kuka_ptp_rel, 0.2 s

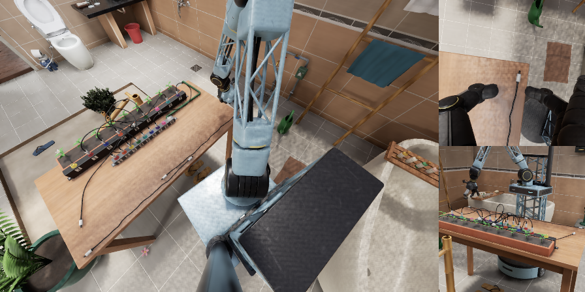R joints 40 28 14 125 -58 28 -173, 521 -342 110, 2 -34 -94, -96 -26 8, 49, tips 0 -37 158, 30 125 157, 0 35 160, -30 125 157. Torso joints 497. Base. Camera -8 163 831, 39 -30 -87, -61 -79 0

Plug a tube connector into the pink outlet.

PTP_REL {A1 6.96, A2 3.35, A3 5.17, A4 -1.17, A5 -0.31, A6 1.72, A7 0.60}
GRIP(48.6)
SET_torso({t1 -2.3})
